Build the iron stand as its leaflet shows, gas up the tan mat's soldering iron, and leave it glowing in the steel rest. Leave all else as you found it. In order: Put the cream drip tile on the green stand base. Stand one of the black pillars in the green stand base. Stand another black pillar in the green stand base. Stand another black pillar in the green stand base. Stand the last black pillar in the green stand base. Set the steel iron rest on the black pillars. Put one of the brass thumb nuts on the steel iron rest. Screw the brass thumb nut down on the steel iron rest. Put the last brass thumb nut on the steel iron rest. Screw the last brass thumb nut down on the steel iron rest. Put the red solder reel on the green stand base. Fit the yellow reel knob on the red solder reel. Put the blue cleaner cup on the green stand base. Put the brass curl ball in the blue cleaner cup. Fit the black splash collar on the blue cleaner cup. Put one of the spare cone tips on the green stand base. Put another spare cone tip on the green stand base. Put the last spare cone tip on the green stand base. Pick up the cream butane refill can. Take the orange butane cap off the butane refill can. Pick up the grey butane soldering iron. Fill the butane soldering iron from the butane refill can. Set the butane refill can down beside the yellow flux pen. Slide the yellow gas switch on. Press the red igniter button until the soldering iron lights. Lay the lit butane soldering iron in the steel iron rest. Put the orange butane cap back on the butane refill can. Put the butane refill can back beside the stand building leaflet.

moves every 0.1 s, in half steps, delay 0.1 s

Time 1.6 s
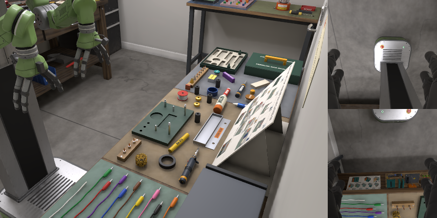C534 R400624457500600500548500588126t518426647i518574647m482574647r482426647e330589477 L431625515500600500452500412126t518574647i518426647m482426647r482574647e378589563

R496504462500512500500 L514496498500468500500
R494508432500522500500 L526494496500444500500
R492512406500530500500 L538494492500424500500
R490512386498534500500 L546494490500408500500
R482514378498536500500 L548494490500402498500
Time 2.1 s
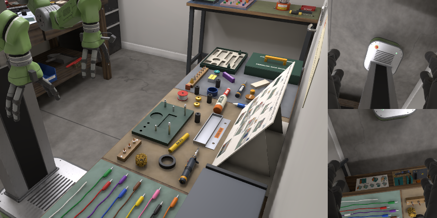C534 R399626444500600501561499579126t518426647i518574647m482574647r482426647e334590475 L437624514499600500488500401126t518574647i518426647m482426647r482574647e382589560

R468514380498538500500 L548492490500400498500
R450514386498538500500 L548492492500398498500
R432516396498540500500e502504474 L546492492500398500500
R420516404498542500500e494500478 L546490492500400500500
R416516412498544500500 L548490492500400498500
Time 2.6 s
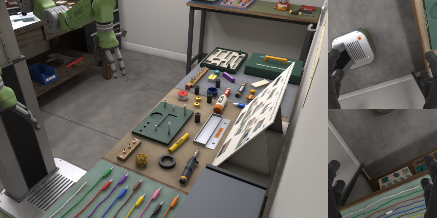C534 R387631411500600501586499551126t518426647i518574647m482574647r482426647e339593466 L451622511499600500577501436126t518574647i518426647m482426647r482574647e394587552

R424516422498542500500e494504476 L548492492500400498500
R442512442498532500500 L548494492500398498500
R462506462498520502500 L548492492500398498500
R480502484498510502500 L550492492498398498500
L548492492498400498500
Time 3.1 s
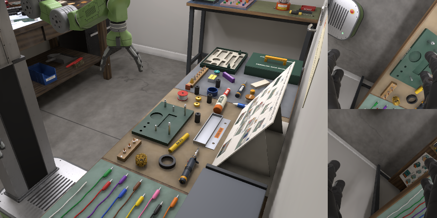C534 R372634396501600501597499526126t518426647i518574647m482574647r482426647e338593461 L463621508500600501599500513126t518574647i518426647m482426647r482574647e403586547

L544492494500404500500
L542492494500412500500
L532494496498432498500
L520496498498456498500
L508496500500478498500
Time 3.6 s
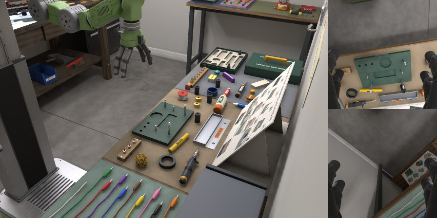C534 R371634395500600500597500525126t518426647i518574647m482574647r482426647e338593461 L475619506500600500556500583126t518574647i518426647m482426647r482574647e413585543

hold
hold
hold
hold
hold
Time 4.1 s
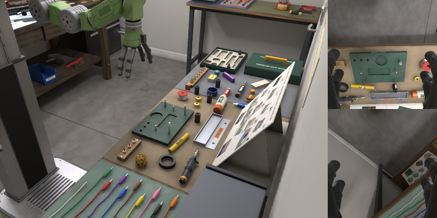C534 R371634395500600500597500525126t518426647i518574647m482574647r482426647e338593461 L476619506500600500551500586126t518574647i518426647m482426647r482574647e414585542

hold
L496498504
hold
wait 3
B502501500
B507505500
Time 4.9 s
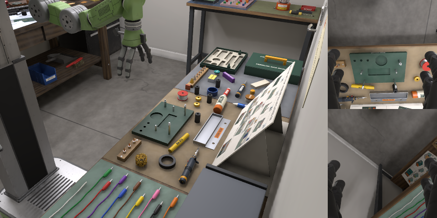C534 R371634395500600500597500525126t518426647i518574647m482574647r482426647e338593461 L476619506500600500551500586126t518574647i518426647m482426647r482574647e414585542

R500498502 B515511500
B523516500
B531522500
B538527500
B545531500
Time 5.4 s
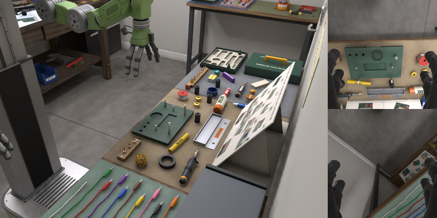C534 R384634397500600500597500525126t518426647i518574647m482574647r482426647e354593463 L488618507501600500551499586126t518574647i518426647m482426647r482574647e430585544

L504502502 B549534500
B553536500
B555538500
B557539500
B557540500
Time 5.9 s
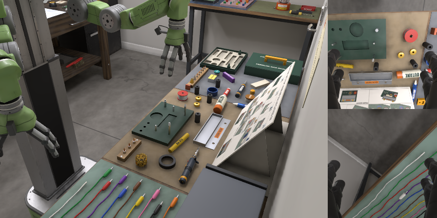C534 R417634400500600500597500525126t518426647i518574647m482574647r482426647e387593466 L522619511500600500551500586126t518574647i518426647m482426647r482574647e463585548

B557540500
B554538500
B552536500
B547532500
B542529500
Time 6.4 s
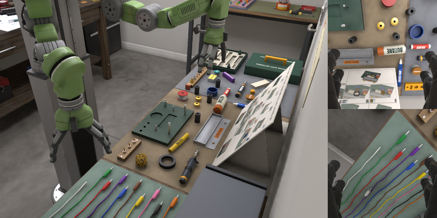C534 R449634403500600500597500525126t518426647i518574647m482574647r482426647e415593469 L554619514500600500551500586126t518574647i518426647m482426647r482574647e491585551

B535525500
B528520500
B521515500
B513509500
hold
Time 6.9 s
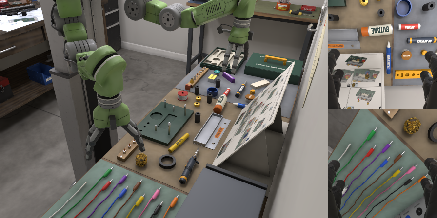C534 R472634406500600500597500525126t518426647i518574647m482574647r482426647e438593472 L576619517500600500551500586126t518574647i518426647m482426647r482574647e513584553

hold
hold
hold
hold
hold
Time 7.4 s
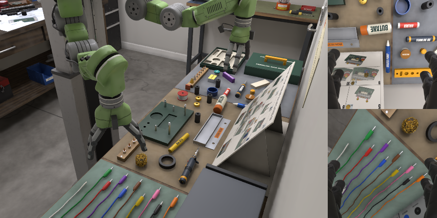C534 R471634406500600500597500525126t518426647i518574647m482574647r482426647e438593472 L575619516501600500551499586126t518574647i518426647m482426647r482574647e514585553

hold
hold
hold
hold
R494500500 L498500504500502500500t500499500i500501500m500501500r500499500
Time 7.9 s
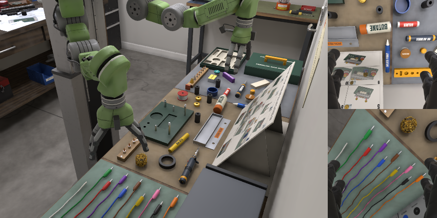C534 R472634406500600500597500525126t518426647i518574647m482574647r482426647e438593472 L576619517500600500551500586126t518574647i518426647m482426647r482574647e514585553

R482504494500506500500 L510508514500514500500t500494500i500506500m500506500r500494500
R466508488500512500500 L524518528500532500500t500488500i500512500m500512500r500488500
R440516478500520500500 L542532552500558500500t500489500i500512500m500512500r500488500
R422520472500526500500 L556544572500580500500t500491500i500511500m500511500r500489500
R428518474500524500500 L566550584500594500500t500494500i500511500m500511500r500489500
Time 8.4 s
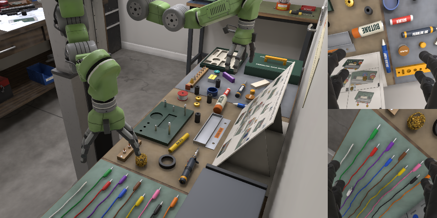C534 R462637402500600501599500514126t518426647i518574647m482574647r482426647e435595471 L582624524500600500575500566107t518562647i518439647m482439647r482561647e517587556

R448510482498518500500 L570554588500602498500t500495500i500511500m500511500r500489500e536500530
R472504492 L574556590500604498500t500495500i500511500m500511500r500489500e538494530
L574558592500604498500t500493500i500511500m500511500r500489500
R498500502500500502500 L574558592500604498500t500492500i500511500m500511500r500489500
L574558590500604498500t500491500i500512500m500512500r500488500
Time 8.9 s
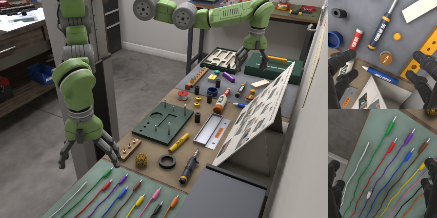C534 R453639398501600500600499503126t518426647i518574647m482574647r482426647e434597471 L601639547499600500598501481081t518552647i518455647m482455647r482545647e529585564

L570556586500600498500t500491500i500511500m500511500r500489500
L564554578500590496500t500491500i500505500m500505500r500495500
L546548560500568496500t500492500i500504500m500504500r500496500
L530542540500546496500i500501500m500501500r500499500
L514532520500524498500t500490498i500517496m500517496r500483496
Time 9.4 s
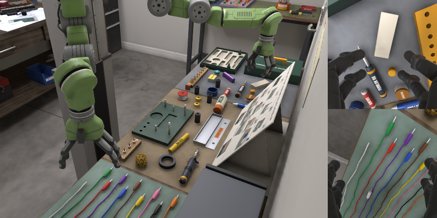C534 R453639399500600500600500503126t518426647i518574647m482574647r482426647e434597471 L617652564499600500561501420058t518540647i518465647m482465647r482535647e540581570

R498500500 L504520506t500498500i500501500m500501500r500499500
L498508500t500495499i500505499m500505499r500495499
Lt500500501i500493501m500493501r500507501
L496498500500500498500
hold
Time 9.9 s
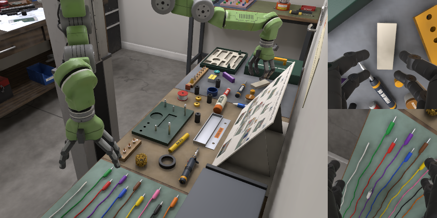C534 R453639399500600500600500503126t518426647i518574647m482574647r482426647e434597471 L619658567499600500552500414045t518532646i518472646m482472646r482528646e543581571

hold
hold
hold
L498496500
hold
hold
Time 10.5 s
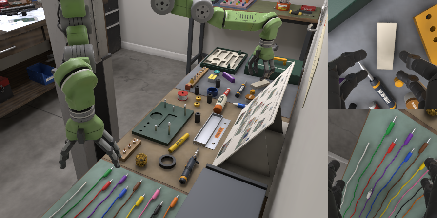C534 R453639399500600500600500503126t518426647i518574647m482574647r482426647e434597471 L619657567500600500552500414049t518533647i518468646m482468646r482532646e543581571

L498498500
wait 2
L498506498
L500514496
L500526496
L502534496
L500538496
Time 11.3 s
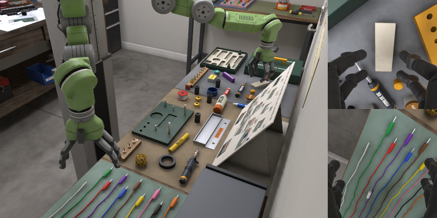C534 R453639399500600500600500503126t518426647i518574647m482574647r482426647e434597471 L619661566500600500552500414049t518533647i518468646m482468646r482532646e544581571

L500534498
L498524500
L496514500
L496506500
hold
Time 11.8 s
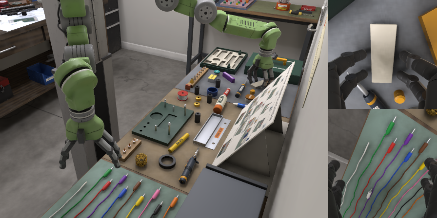C534 R453639399500600500600500503126t518426647i518574647m482574647r482426647e434597471 L619669565500600500552500414049t518533647i518468646m482468646r482532646e546582570

hold
hold
Lt500494499i500504500m500504500r500496500
hold
Lt500495500i500504501m500504501r500496501
Lt500496500i500504500m500504500r500496500
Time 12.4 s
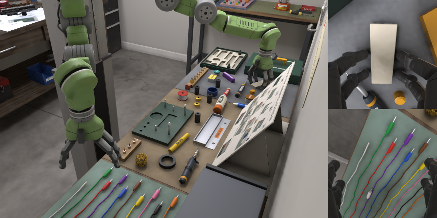C534 R453639399500600500600500503126t518426647i518574647m482574647r482426647e434597471 L620669565500600500552500414041t518528646i518471646m482471646r482529646e546582570

Lt500496500i500505500m500505500r500495500
Lt500495500i500505500m500505500r500495500
Lt500495500i500505500m500505500r500495500
Lt500501500i500500501m500499500r500495500
Lt500492497i500512496m500512496r500489496
Lt500483494i500524491m500524491r500477491
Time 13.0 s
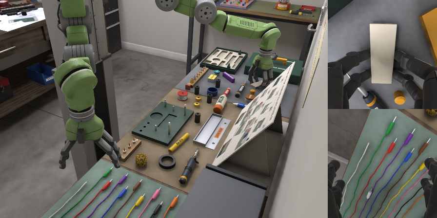C534 R453639399500600500600500503126t518426647i518574647m482574647r482426647e434597471 L620669565500600500552500414034t518524647i518475647m482475647r482524647e546582570

Lt500476491i500534485m500534485r500469486
Li500532486
L498490500t500478491m500532486
L498478500
L496458500
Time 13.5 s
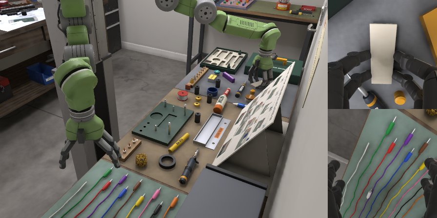C534 R453639399500600500600500503126t518426647i518574647m482574647r482426647e434597471 L620668565500600500552500414030t518522646i518477646m482477646r482522646e546582570

L490438496
L478428486500498500500
L456432470500494500500
L430448452500490502500
L406466434500488502500
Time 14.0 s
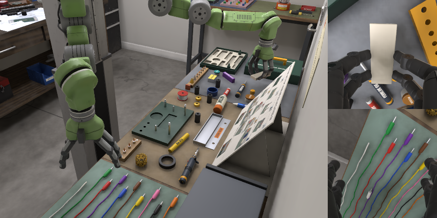C534 R453639399500600500600500503126t518426647i518574647m482574647r482426647e434597471 L614653561501600500554499416030t518522646i518477646m482477646r482522646e534585568

L394480422500486502500
Re500502498 L388486418500484502500e410524478
L388488418500484502500
L386490418500484502500
L386492420500484504500
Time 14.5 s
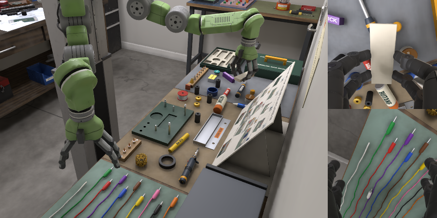C534 R453639398500600500600500503126t518426647i518574647m482574647r482426647e434597470 L586648541501600500565499424030t518522646i518477646m482477646r482522646e510592564

L388492420500486502500
L388492418500486502500
L388492418500484502500
L388490418498484502500
L388490420498484502500
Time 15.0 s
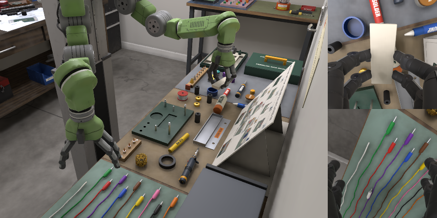C534 R453639398500600500600500503126t518426647i518574647m482574647r482426647e434597470 L560646522501600501574500432030t518522646i518477646m482477646r482522646e496595563

L386490420498484502500
L386490420500484504500
L388492420500486504500
L388494420498486502500
L390502422498484502500
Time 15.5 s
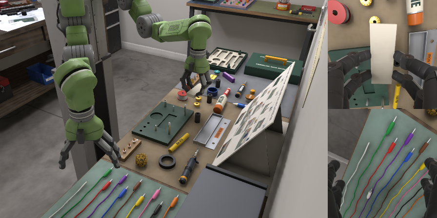C534 R453639398500600500600500503126t518426647i518574647m482574647r482426647e434597470 L529643499500600501583500444030t518522646i518477646m482477646r482522646e486597560

L394516424498484502500
L410534436500488502500
L432552454500492502500
L458562472498494502500
L480562488
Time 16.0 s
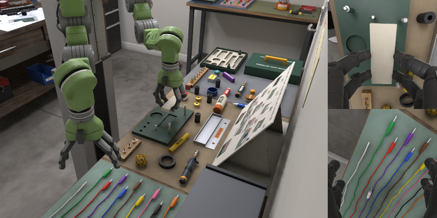C534 R453639398500600500600500503126t518426647i518574647m482574647r482426647e434597470 L506651482500600501588500453030t518522646i518477646m482477646r482522646e483603554

L492552498
L496538502
L498522504
hold
hold
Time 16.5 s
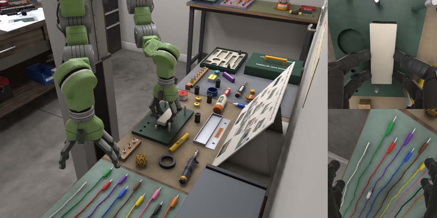C534 R453639398500600500600500503126t518426647i518574647m482574647r482426647e434597470 L505661481499600500589501454030t518522646i518477646m482477646r482522646e483606555

hold
hold
hold
L502500504
hold
hold
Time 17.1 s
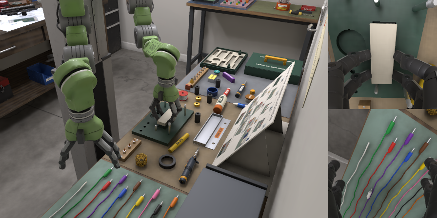C534 R453639398500600500600500503126t518426647i518574647m482574647r482426647e434597470 L505662481499600500589500454030t518522646i518477646m482477646r482522646e483606555

hold
L500500502506500504500
L500504502510500508500
L502506502514500514500
L504510502516500516500
L504512502512500510500
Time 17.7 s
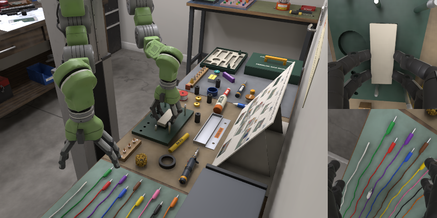C534 R453639398500600500600500503126t518426647i518574647m482574647r482426647e434597470 L505663482494600506589508454030t518522646i518477646m482477646r482522646e485605551

L500512502
L500508500500500502500
L500506498
L500506498500500498500
L500506498498500494500
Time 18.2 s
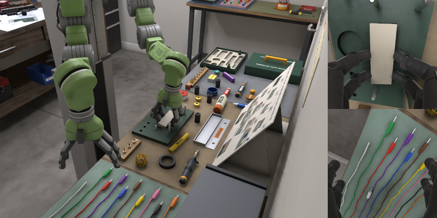C534 R453639399500600500600500503126t518426647i518574647m482574647r482426647e434597470 L506665481489599511588515455030t518522646i518477646m482476646r482522645e487604547

L500506500492500490500
L498504504486500486500i500533485r500472488
L496504506486500486500
L496504506488500488500
L496502506
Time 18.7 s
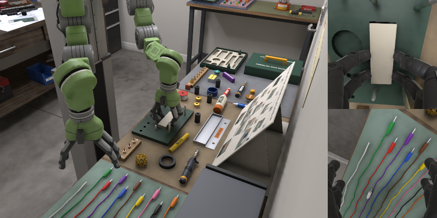C534 R453639398500600500600500503126t518426647i518574647m482574647r482426647e434597470 L506665481498600502589502454030t518522646i518477646m482476646r482522645e483607554

hold
hold
L498504504t500484494i500525490m500525491r500477492
Lt500494498i500509498m500509498r500492498
L498502504t500501500i500499500m500499500r500501500
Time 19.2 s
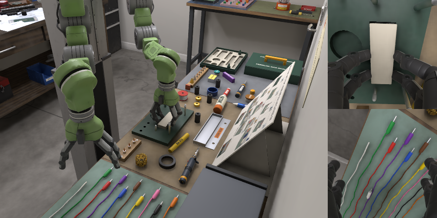C534 R453639398500600500600500503126t518426647i518574647m482574647r482426647e434597470 L505665481500600500589500454030t518522646i518477646m482476646r482522646e483607554

Lt500501500
Lt500501500i500498500m500498500r500501500
Lt500501500i500498500m500498500r500501500
Lt500505500i500494500m500494500r500506500
Lt500507500i500493500m500493500r500508500
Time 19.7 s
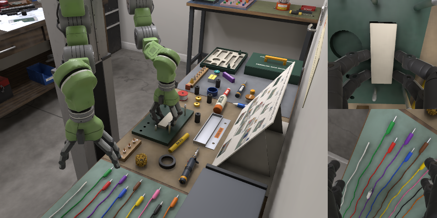C534 R453639398500600500600500503126t518426647i518574647m482574647r482426647e434597470 L505665481500600500589500454035t518526646i518474646m482474646r482525646e483607554

Li500492500m500492500r500508500
Lt500503500i500493501m500494501r500507501
Lm500495501r500505501
Lr500504501
hold
L498498506i500498501m500498501
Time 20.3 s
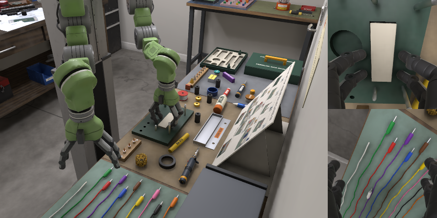C534 R453639398500600500600500503126t518426647i518574647m482574647r482426647e434597470 L505665481500600500589500454049t518532646i518467646m482466646r482533646e483607554

L500492506i500499501m500499501r500501501
L504474510i500501500m500501500r500499500
L512454520498502500500i500503500m500503500r500497500
L528432538i500503499m500503499
L544424558500504500500r500498500
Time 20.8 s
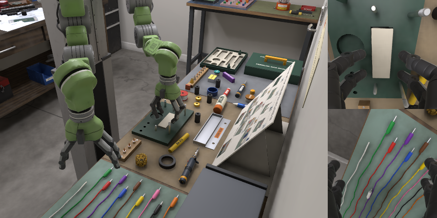C534 R453639398500600500600500503126t518426647i518574647m482574647r482426647e434597470 L508656485500600499588500453049t518532646i518467647m482467647r482533647e483605558

L560436576502506500500m500502500
L572456590502506500500m500501500
L582480602502506500500
L586496606502506498500
L588508610502508498500
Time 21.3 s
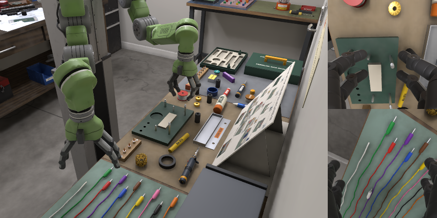C534 R453639398500600500600500503126t518426647i518574647m482574647r482426647e434597470 L525647505500600499586500449047t518532646i518469646m482468647r482532647e483601566

L588510610502508498500
L586512610502506498500
L586512608502506498500
L586512610502508498500
L584512612502508498500
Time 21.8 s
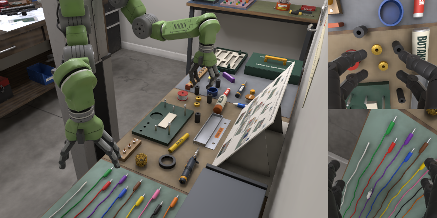C534 R453639398500600500600500503126t518426647i518574647m482574647r482426647e434597470 L548649533500600499583500444047t518532646i518469646m482468647r482532647e482600571

L576512608502506498500
L566510602502506498500
L548508582
L528504556502504498500
L514502530
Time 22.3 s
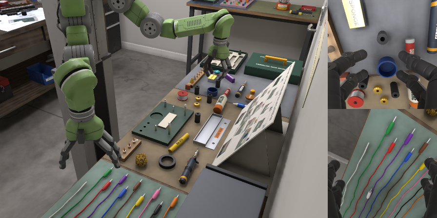C534 R453639399500600500600500503126t518426647i518574647m482574647r482426647e434597470 L565652557500600499580500440047t518532646i518469646m482468647r482532647e489599572

hold
hold
hold
hold
hold
L498500500
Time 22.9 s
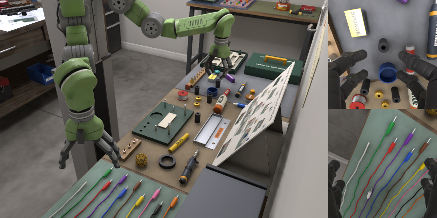C534 R453639398500600500600500503126t518426647i518574647m482574647r482426647e434597470 L566652559500600500579500439047t518532646i518469646m482468647r482532647e490599572

hold
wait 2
L498506502t500496500i500504500m500505500r500494500
L500516500
L502528500t500496500i500505500m500505500
L502536500r500496499
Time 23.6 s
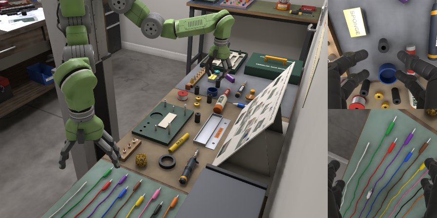C534 R453639398500600500600500503126t518426647i518574647m482574647r482426647e434597470 L566655559500600500579500439041t518529646i518472646m482472647r482527647e490601572

L500538502t500493499i500510498m500511498r500489497
L498534502t500499500i500502500m500502500r500497499
L498524500500500500500i500499501m500498501r500502501
L498516500t500502501i500496501m500495501
Lr500504501
